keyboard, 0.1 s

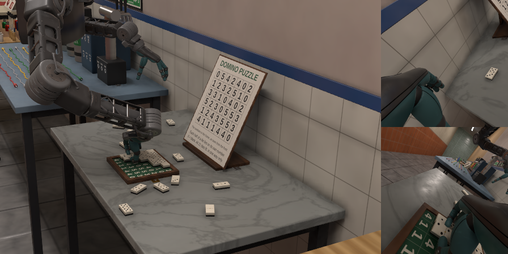R -193 738 1724, -9 98 15, -45 -18 88, 11, tips 18 28 107, 18 64 108, 6 44 63, -10 42 56. L -160 600 2305, 0 100 0, -100 0 6, 96, tips 15 12 123, 21 -106 124, 4 -106 125, -13 -107 122. Camera 755, 1 34 94, 100 -2 0

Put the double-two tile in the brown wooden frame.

R> x11 thumb 0 -3 2 index 0 3 2
